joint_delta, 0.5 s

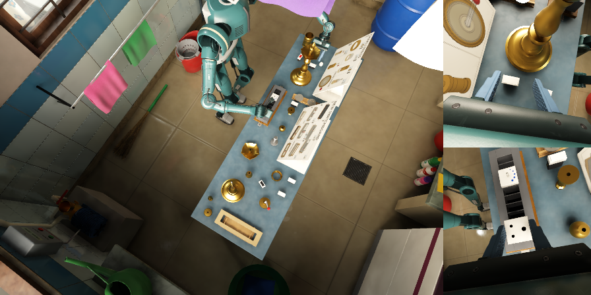R joints 28 55 -41 90 -91 72 -73, 437 -269 862, 1 52 -85, 100 -3 0, 44. L joints 72 40 -97 58 -59 60 -85, 555 234 868, 1 -50 -86, -100 0 0, 61. Torso joints 469. Base. Camera 641 -1022 2437, -20 24 -95, 87 49 -6

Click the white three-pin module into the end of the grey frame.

R500500500500500500500494 L456446515400512495443500 B500500500
